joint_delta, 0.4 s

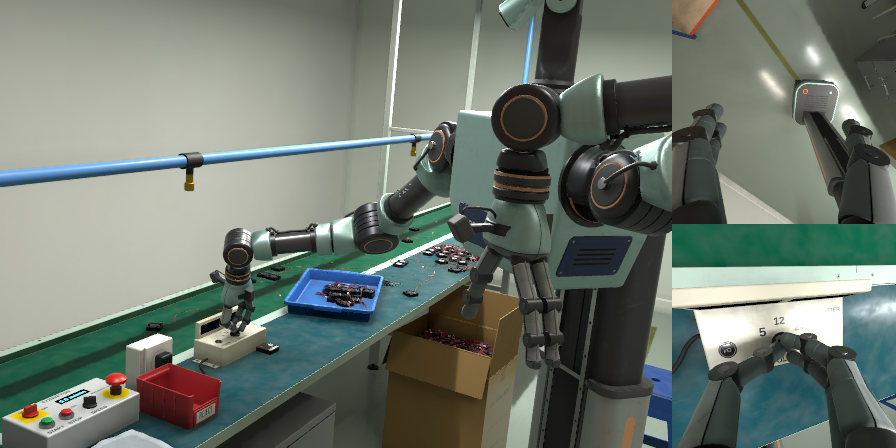R joints 7 49 66 29 -80 126, 392 -673 73, -8 -33 -94, -76 -59 28, 0, tips 0 -7 142, 12 5 142, -12 10 145. L joints 11 117 140 -64 78 -46, 313 327 429, 0 0 -100, 0 -100 0, 126, tips 0 75 145, 12 -74 147, -12 -74 147. Torso joints 771. Camera 763 975 689, -34 -92 -20, -94 33 7

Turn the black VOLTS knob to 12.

R503502495503503495500t500499500i500501500m500501500 L498508500504493497500
